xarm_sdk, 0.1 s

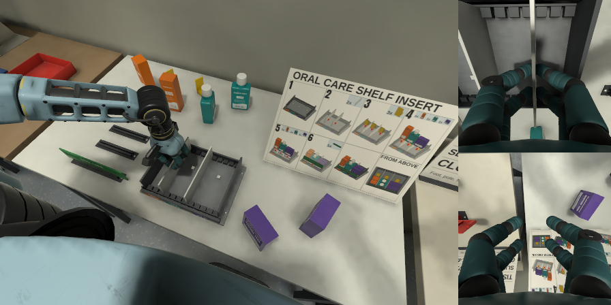R 341 -334 1156, 0 0 -100, 0 100 0, 30, tips 19 -23 131, 19 23 131, -19 23 131, -19 -23 131. L 365 299 929, -1 -1 -100, 2 100 -1, 0, tips 19 7 131, 19 -8 132, -19 -8 131, -19 8 131. Base. Head 22 57. Camera 117 26 1483, 51 20 -84, 37 -93 0
right.set_servo_cartesian([341.3, -333.6, 1155.6, 179.9, 0.1, -180.0])
right.set_gripper_position(230)
right.move_thumb(18.6, -23.3, 131.2)
right.move_index(18.6, 23.1, 131.3)
right.move_middle(-18.6, 23.1, 131.3)
right.move_ring(-18.6, -23.4, 131.4)
left.set_servo_cartesian([364.8, 299.0, 929.3, -179.5, -0.5, 179.0])
left.set_gripper_position(0)
left.move_thumb(18.7, 6.8, 131.0)
left.move_index(18.6, -8.4, 131.5)
left.move_middle(-18.6, -7.7, 131.0)
left.move_ring(-18.6, 8.1, 130.8)
base.move(0.0, 0.0, 0.0)
head.move(21.7, 57.0)

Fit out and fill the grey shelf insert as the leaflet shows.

right.set_servo_cartesian([341.8, -333.5, 1155.4, 180.0, 0.0, -180.0])
right.set_gripper_position(229)
right.move_thumb(18.6, -23.3, 130.8)
right.move_index(18.6, 23.0, 131.4)
right.move_middle(-18.6, 23.0, 131.4)
right.move_ring(-18.6, -23.3, 131.4)
left.set_servo_cartesian([364.4, 299.5, 922.9, -179.5, -0.4, 179.1])
left.move_thumb(18.6, -0.8, 127.8)
left.move_index(18.6, 4.2, 125.5)
left.move_middle(-18.6, 1.2, 126.9)
left.move_ring(-18.6, -0.1, 127.6)
base.move(0.1, 0.1, 0.0)
